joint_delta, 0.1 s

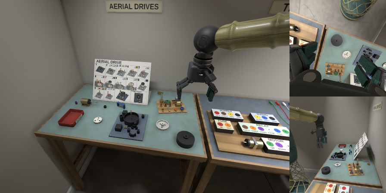R joints 139 37 52 112 -56 -75 57, 649 -140 1108, 0 0 -100, 0 100 0, 112. Torso joints 584. Base. Head 7 35. Camera 136 8 1451, 82 9 -57, 11 -99 0

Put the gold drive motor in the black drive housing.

R499498500498501500500500 B511500527
